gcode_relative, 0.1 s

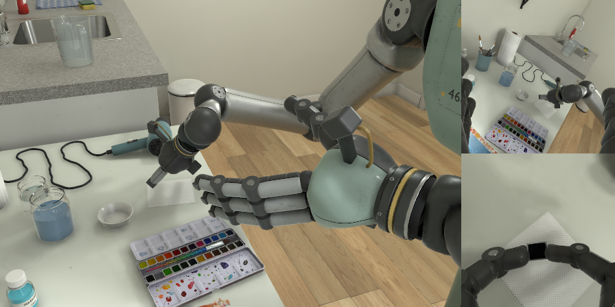R 540 -483 55, 37 -53 -77, -70 -70 14, 13, tips 0 -17 129, 23 96 134, 0 14 131, -23 96 134. L 493 32 400, 48 -87 -7, -80 -47 37, 126, tips 0 76 145, 23 -74 147, 0 -74 147, -23 -74 147. Camera 647 400 630, -27 -82 -51, -95 32 0

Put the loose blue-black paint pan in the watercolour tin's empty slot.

T1 G91 G1 X3.7 Y16.1 Z0.6 A-0.1 B-0.1 C3.8 S10.0
